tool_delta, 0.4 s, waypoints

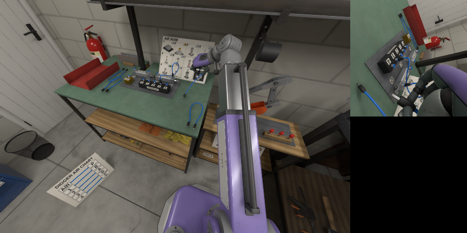R 136 355 622, 16 88 44, -92 -3 39, 0, tips 18 36 105, 19 57 103, 7 32 70, -8 28 65, -17 31 56. Base. Head 20 50. Camera 1394, 0 77 64, 100 0 0

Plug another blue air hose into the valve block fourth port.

R468483409501459470500t502519486i504482488m500501499r500501498l500500501 B500499500
